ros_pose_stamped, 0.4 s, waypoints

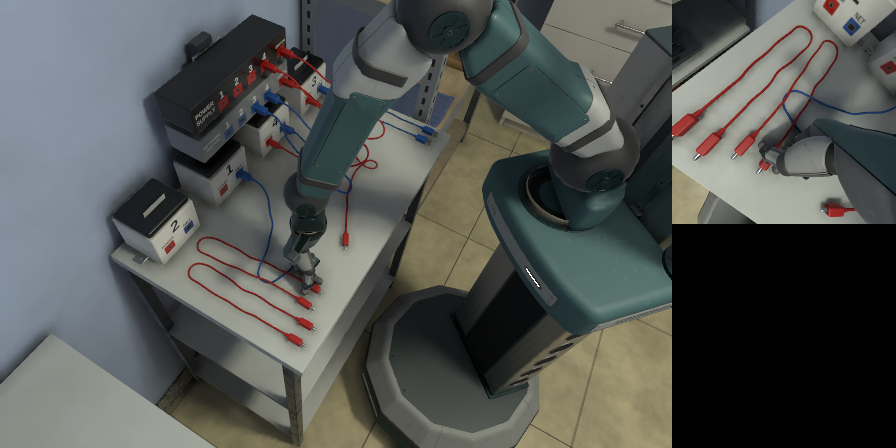R 438 -81 8, -40 47 -78, 49 -61 -62, 0, tips 54 55 112, 20 45 119, 5 40 64. Base. Camera 575 335 841, -20 -53 -82, -96 29 5
pose: {position: {x: 0.4379, y: -0.0815, z: 0.0085}, orientation: {x: -0.890, y: -0.315, z: 0.118, w: 0.307}}
gripper: {position: 0.0000}
thumb: {thumb_x: 0.0542, thumb_y: 0.0546, thumb_z: 0.1120}
index: {index_x: 0.0204, index_y: 0.0452, index_z: 0.1193}
middle: {middle_x: 0.0055, middle_y: 0.0402, middle_z: 0.0640}
base: {forward: 0.0000, left: 0.0000, turn_left: 0.000}

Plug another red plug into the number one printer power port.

pose: {position: {x: 0.4378, y: -0.0815, z: 0.0084}, orientation: {x: -0.890, y: -0.315, z: 0.119, w: 0.307}}
thumb: {thumb_x: 0.0272, thumb_y: 0.0578, thumb_z: 0.1148}
index: {index_x: 0.0200, index_y: 0.0448, index_z: 0.1194}
middle: {middle_x: 0.0055, middle_y: 0.0403, middle_z: 0.0640}
